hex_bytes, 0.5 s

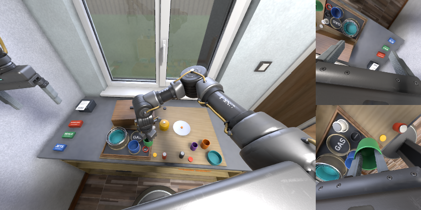R -61 611 298, 1 100 0, 78 0 -62, 30. L -413 256 257, 0 100 0, -98 0 -22, 110. Base. Camera 777, 0 72 69, 100 0 0

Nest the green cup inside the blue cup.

5234D68948067EF801B3F800800800800800800000800800800
